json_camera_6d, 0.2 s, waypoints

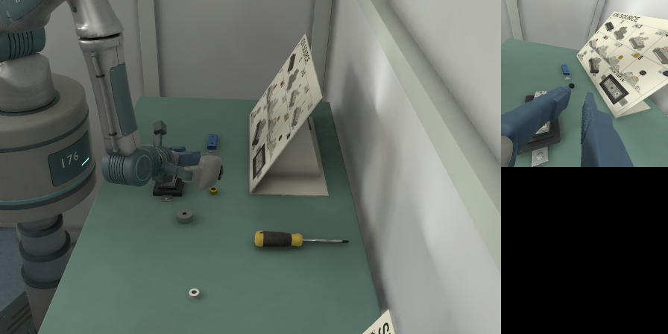R -133 -22 1304, 42 -8 90, 88 26 -39, 24. Camera 1601, 3 -85 -53
{"arm": {"position": [-0.133, -0.022, 1.304], "rotation": [0.199, -0.963, -0.181, 0.885, 0.256, -0.389], "gripper": 0.024}}

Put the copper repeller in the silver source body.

{"arm": {"position": [-0.166, -0.042, 1.333], "rotation": [0.130, -0.978, -0.162, 0.955, 0.167, -0.245], "gripper": 0.024}}
